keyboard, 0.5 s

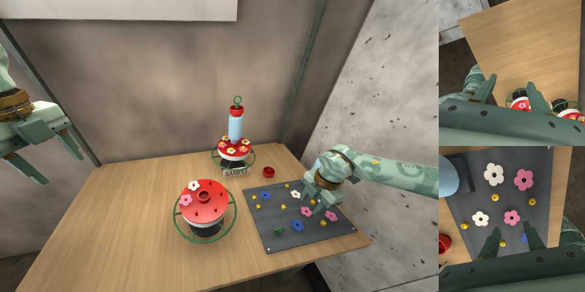R 321 480 282, 0 100 -1, 31 0 -95, 45. L -339 224 219, 0 100 1, 31 -1 95, 60. Base. Head 0 38. Camera 541, 0 61 79, 100 0 0

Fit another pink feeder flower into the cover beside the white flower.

R> d5 f16
